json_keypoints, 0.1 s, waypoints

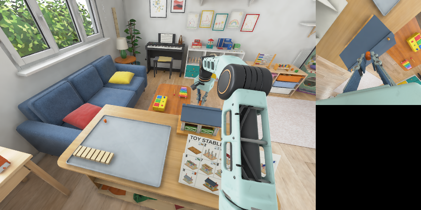R 713 23 302, 17 -10 -98, 50 87 0, 18. Base. Camera 3 154 811, 75 17 -63, 22 -98 0
{"arm": {"points": [692.2, 35.6, 419.6, 703.6, 6.6, 302.1, 722.6, 39.5, 302.0]}, "base": [0.0, 0.0, 0.000]}

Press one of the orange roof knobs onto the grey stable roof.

{"arm": {"points": [700.9, -15.3, 433.9, 714.4, -41.0, 316.6, 728.9, -16.1, 316.4]}, "base": [0.0, -0.3, 0.000]}
